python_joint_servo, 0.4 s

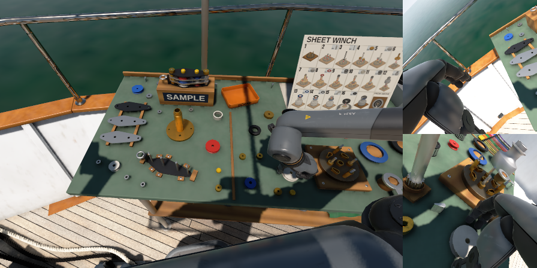R joints 47 89 -79 124 -125 92 -26, 330 -367 22, 0 0 -100, -16 -99 0, 65, tips 17 6 123, 27 87 125, 6 88 124, -13 40 67. L joints -13 64 47 133 77 -96 20, 412 445 338, 0 0 -100, -100 0 0, 96, tips 17 13 122, 29 -106 123, 6 -107 125, -13 -40 67. Torso joints 711. Base. Head -10 54. Camera 122 -13 606, 58 -10 -81, -17 -99 0
right.servo_j([0.820, 1.548, -1.378, 2.160, -2.173, 1.608, -0.446])
right.gripper.move(0.065)
right.move_thumb(0.017, 0.006, 0.123)
right.move_index(0.027, 0.087, 0.125)
right.move_middle(0.006, 0.088, 0.124)
right.move_ring(-0.013, 0.040, 0.067)
left.servo_j([-0.231, 1.125, 0.816, 2.314, 1.340, -1.672, 0.348])
left.gripper.move(0.096)
left.move_thumb(0.017, 0.013, 0.122)
left.move_index(0.029, -0.106, 0.123)
left.move_middle(0.006, -0.107, 0.125)
left.move_ring(-0.013, -0.040, 0.067)
torso.move(0.711)
base.move(0.000, 0.000, 0.000)
head.move(-0.173, 0.942)

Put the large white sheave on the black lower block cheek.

right.servo_j([0.807, 1.526, -1.386, 2.137, -2.191, 1.597, -0.440])
right.move_index(0.027, 0.088, 0.125)
right.move_middle(0.006, 0.087, 0.125)
left.servo_j([-0.230, 1.127, 0.814, 2.314, 1.340, -1.671, 0.350])
